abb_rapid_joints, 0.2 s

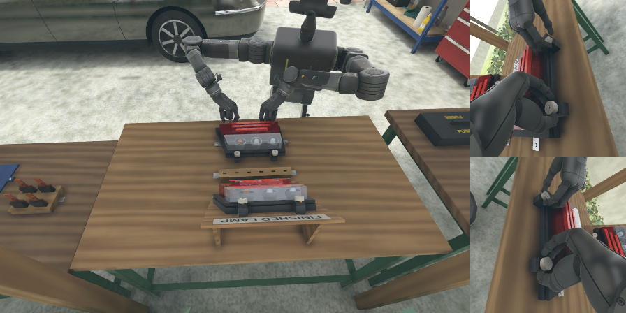R joints 103 88 -91 121 116 -56 -60, 407 -297 49, 25 1 -97, 16 99 6, 30, tips 15 24 124, 24 69 125, 6 70 125, -10 40 66, -21 39 60. L joints 114 7 -99 124 54 -71 68, 366 -111 47, 23 10 -97, -57 82 -5, 26, tips 15 -26 125, 24 -68 126, 6 -67 125, -10 -41 66, -22 -39 60. Torso joints 176. Base. Camera 1200 -88 783, -62 -14 -77, -21 98 -1
T_ROB_R: MoveAbsJ [103.4,88.3,-91.4,121.0,115.7,-56.3,-59.9], vmax, fine, tool0;
T_ROB_R: g_MoveTo 30.3;
T_ROB_R: Set_thumb [14.7,24.3,124.5];
T_ROB_R: Set_index [24.1,69.1,125.3];
T_ROB_R: Set_middle [6.3,70.3,125.2];
T_ROB_R: Set_ring [-9.6,40.0,65.8];
T_ROB_R: Set_little [-21.0,38.8,59.8];
T_ROB_L: MoveAbsJ [113.8,6.9,-98.6,123.7,54.3,-71.0,67.9], vmax, fine, tool0;
T_ROB_L: g_MoveTo 26.1;
T_ROB_L: Set_thumb [14.9,-26.3,124.6];
T_ROB_L: Set_index [23.6,-67.5,125.6];
T_ROB_L: Set_middle [6.1,-67.4,125.4];
T_ROB_L: Set_ring [-9.8,-40.5,65.8];
T_ROB_L: Set_little [-21.6,-38.8,59.6];
Set_torso [175.6];
Set_base [0.0,0.0,0.0];

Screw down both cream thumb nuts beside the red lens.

T_ROB_R: g_MoveTo 29.9;
T_ROB_R: Set_thumb [14.8,24.2,124.4];
T_ROB_R: Set_index [24.0,69.0,125.3];
T_ROB_R: Set_middle [6.3,69.5,124.9];
T_ROB_R: Set_ring [-9.6,39.9,65.2];
T_ROB_R: Set_little [-20.7,38.7,59.9];
T_ROB_L: g_MoveTo 18.1;
T_ROB_L: Set_thumb [15.2,-28.7,124.1];
T_ROB_L: Set_index [23.6,-61.5,125.6];
T_ROB_L: Set_middle [6.1,-62.4,125.4];
T_ROB_L: Set_ring [-9.9,-40.5,65.9];
T_ROB_L: Set_little [-20.6,-38.7,59.6];
